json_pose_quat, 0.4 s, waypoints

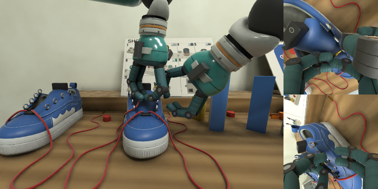R 497 -66 85, 57 51 -65, -48 -44 -76, 14, tips 0 -16 130, 12 15 131, -12 15 131. L 491 -8 90, 11 10 -99, -73 -67 -15, 0, tips 0 6 130, 12 -4 131, -12 -3 130. Base. Head 0 10. Camera 188 0 159, 98 0 -17, 0 -100 0
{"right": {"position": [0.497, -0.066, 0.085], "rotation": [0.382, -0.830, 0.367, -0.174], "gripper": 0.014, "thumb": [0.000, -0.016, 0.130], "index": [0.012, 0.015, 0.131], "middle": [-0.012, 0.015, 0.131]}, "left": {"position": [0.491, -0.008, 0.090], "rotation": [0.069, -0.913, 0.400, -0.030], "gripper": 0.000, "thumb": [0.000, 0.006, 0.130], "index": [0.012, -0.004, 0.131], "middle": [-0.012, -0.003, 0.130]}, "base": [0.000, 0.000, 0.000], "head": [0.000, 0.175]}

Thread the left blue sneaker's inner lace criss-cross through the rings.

{"right": {"position": [0.497, -0.054, 0.087], "rotation": [0.385, -0.830, 0.364, -0.173], "gripper": 0.004, "thumb": [0.000, -0.012, 0.128], "index": [0.012, 0.010, 0.130], "middle": [-0.012, 0.010, 0.130]}, "left": {"position": [0.489, -0.022, 0.088], "rotation": [0.067, -0.913, 0.402, -0.032], "thumb": [0.000, 0.003, 0.128], "index": [0.012, -0.001, 0.129], "middle": [-0.012, -0.001, 0.130]}, "head": [0.002, 0.175]}
